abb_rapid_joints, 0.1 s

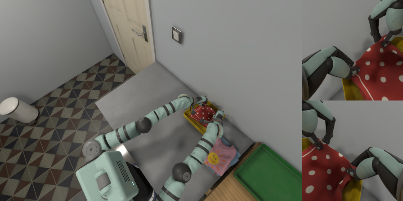R joints 113 12 -39 2 75 -36 11, 867 -42 61, 32 27 -91, 93 11 36, 0, tips 13 37 102, 14 49 105, 3 45 104. L joints 113 14 -37 1 76 -38 6, 866 56 61, 30 -24 -92, -93 15 -34, 0, tips 16 -36 103, 13 -49 105, 4 -46 104. Torso joints 86. Base. Camera 380 -127 983, 22 43 -88, 78 -61 -11
T_ROB_R: MoveAbsJ [112.5,12.4,-38.9,1.7,75.1,-36.5,11.1], vmax, fine, tool0;
T_ROB_R: g_MoveTo 0.0;
T_ROB_R: Set_thumb [13.0,36.7,102.3];
T_ROB_R: Set_index [13.6,49.2,105.1];
T_ROB_R: Set_middle [2.5,45.1,104.3];
T_ROB_L: MoveAbsJ [112.7,13.5,-36.6,1.1,76.0,-38.4,6.3], vmax, fine, tool0;
T_ROB_L: g_MoveTo 0.0;
T_ROB_L: Set_thumb [16.5,-35.7,103.1];
T_ROB_L: Set_index [13.5,-48.8,105.1];
T_ROB_L: Set_middle [3.8,-45.6,103.6];
Set_torso [86.2];
Set_base [0.0,0.0,0.0];

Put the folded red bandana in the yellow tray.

T_ROB_R: MoveAbsJ [111.9,12.4,-39.0,2.2,74.9,-36.5,11.4], vmax, fine, tool0;
T_ROB_R: Set_thumb [15.9,57.6,91.3];
T_ROB_R: Set_index [17.0,30.4,97.0];
T_ROB_R: Set_middle [4.0,39.5,101.2];
T_ROB_L: MoveAbsJ [112.0,13.6,-36.8,1.9,75.7,-38.4,7.0], vmax, fine, tool0;
T_ROB_L: Set_thumb [16.2,-58.0,91.4];
T_ROB_L: Set_index [16.9,-30.4,97.3];
T_ROB_L: Set_middle [3.9,-39.8,100.6];
